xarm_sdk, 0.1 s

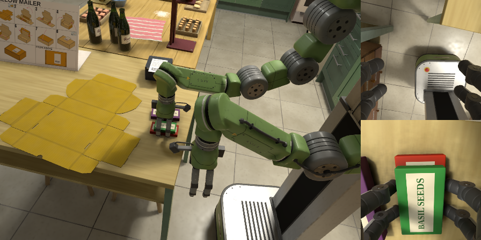R 564 -107 795, 0 0 -100, 7 100 0, 52, tips 18 -33 147, 18 35 147, -18 35 147, -18 -34 147. L 451 186 914, 0 0 -100, 0 -100 0, 90, tips 18 53 147, 18 -53 147, -18 -53 147, -18 53 147. Base. Camera 547 599 1538, -4 -71 -70, -100 -3 9
right.set_servo_cartesian([564.0, -107.3, 795.5, -179.8, -0.3, 176.0])
right.set_gripper_position(349)
right.move_thumb(18.4, -33.3, 146.9)
right.move_index(18.4, 34.5, 146.8)
right.move_middle(-18.4, 34.5, 146.7)
right.move_ring(-18.4, -33.6, 146.6)
left.set_servo_cartesian([451.0, 185.6, 914.1, -180.0, 0.1, 0.0])
left.set_gripper_position(608)
left.move_thumb(18.4, 53.1, 146.9)
left.move_index(18.4, -53.1, 146.9)
left.move_middle(-18.4, -53.1, 146.9)
left.move_ring(-18.4, 53.1, 146.9)
base.move(0.0, 0.0, 0.0)

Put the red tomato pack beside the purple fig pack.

right.set_servo_cartesian([564.1, -109.2, 817.6, -179.8, -0.2, 176.0])
right.set_gripper_position(230)
right.move_thumb(18.4, -20.3, 143.9)
right.move_index(18.4, 15.5, 142.8)
right.move_middle(-18.4, 16.5, 142.7)
right.move_ring(-18.4, -15.6, 142.6)
left.set_servo_cartesian([450.9, 185.4, 914.3, -180.0, 0.0, 0.0])
left.move_thumb(18.4, 53.1, 147.2)
left.move_index(18.4, -53.5, 146.9)
left.move_middle(-18.4, -53.5, 146.9)
left.move_ring(-18.4, 53.5, 146.9)
